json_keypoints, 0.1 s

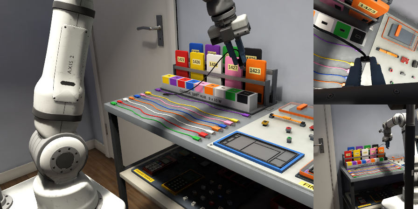R 601 -144 964, 29 -20 -93, 35 -89 30, 15. Base. Camera -181 -621 1152, 63 70 -34, 72 -69 -7
{"arm": {"points": [565.7, -119.4, 1075.8, 594.9, -128.2, 958.5, 607.3, -159.1, 969.0]}, "base": [0.0, 0.0, 0.000]}

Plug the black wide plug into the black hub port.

{"arm": {"points": [567.6, -124.9, 1062.8, 609.4, -132.4, 950.1, 614.0, -151.2, 954.9]}, "base": [0.1, 0.0, 0.000]}
